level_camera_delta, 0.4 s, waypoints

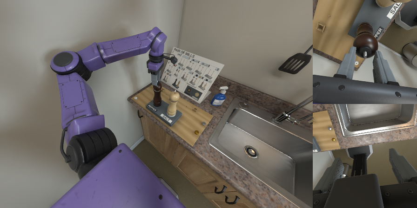R 480 116 170, 0 100 0, 76 0 -66, 94. L -1 362 494, 0 100 0, -39 0 -92, 36. Base. Head 41 49. Camera 602, 0 75 66, 100 0 0

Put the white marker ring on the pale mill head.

R500500500 L484483505498483492510 B500500500
